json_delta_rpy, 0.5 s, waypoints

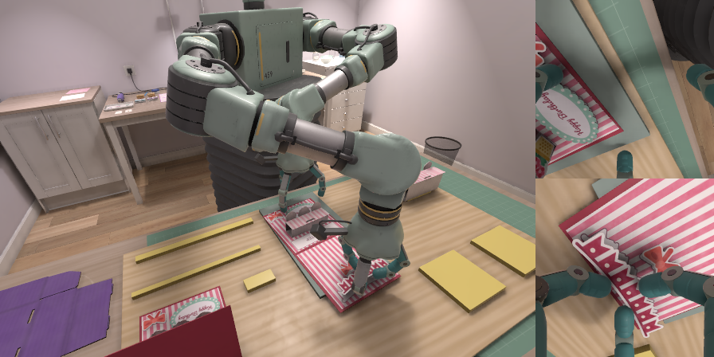R 570 -321 36, 0 0 -100, -17 99 0, 27, tips 0 -22 132, 19 11 132, -18 10 132. L 306 -179 33, -1 4 -100, -94 35 2, 120, tips 0 68 147, 59 -34 147, -59 -34 147. Base. Camera 667 -661 459, -59 61 -53, 74 67 -6

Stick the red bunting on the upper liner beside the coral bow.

{"right": {"position": {"x": -1.5, "y": -1.3, "z": -20.0}, "rotation": {"roll": 0.2, "pitch": 0.1, "yaw": 0.0}, "grip": 0.17, "thumb": {"thumb_x": 0.0, "thumb_y": 1.1, "thumb_z": -0.1}, "index": {"index_x": -1.7, "index_y": -1.1, "index_z": -0.9}, "middle": {"middle_x": 1.1, "middle_y": -0.4, "middle_z": -0.8}}, "left": {"position": {"x": 0.0, "y": 1.4, "z": -4.5}, "rotation": {"roll": 1.5, "pitch": 0.3, "yaw": 0.8}, "grip": 0.85, "thumb": {"thumb_x": 0.0, "thumb_y": 0.1, "thumb_z": 0.0}, "index": {"index_x": 2.4, "index_y": -1.7, "index_z": -0.3}, "middle": {"middle_x": -0.5, "middle_y": -0.2, "middle_z": 0.3}}, "base": {"forward": 0.0, "left": -0.1, "turn_left": 0.0}}
